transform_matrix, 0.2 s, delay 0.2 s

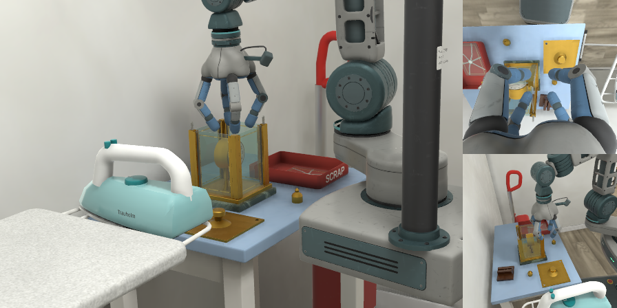R 472 3 203, -2 -2 -100, 62 79 -2, 52, tips 0 -36 157, 35 0 158, 0 36 157, -36 0 157. Base. Camera -613 1124 560, 67 -69 -26, -72 -69 -4
matrix: -0.788 0.615 -0.016 0.472 0.616 0.788 -0.019 0.003 0.001 -0.025 -1.000 0.203; gripper: 0.052; thumb: 0.000 -0.036 0.157; index: 0.035 0.000 0.158; middle: 0.000 0.036 0.157; ring: -0.036 0.000 0.157
base: 0.000 0.000 0.000

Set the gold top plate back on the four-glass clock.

matrix: -0.794 0.607 -0.010 0.451 0.607 0.794 -0.006 0.066 0.004 -0.011 -1.000 0.152; index: 0.036 0.000 0.158
